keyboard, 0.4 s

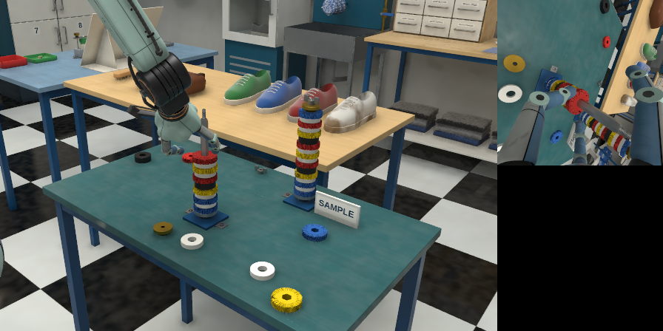R -133 411 1025, 5 75 66, 65 -53 55, 94, tips 0 -16 147, 71 41 147, -58 33 147. Base. Camera 612, 1 41 91, 100 -2 0

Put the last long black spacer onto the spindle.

> a61 r3 w11 q1 j1 x1
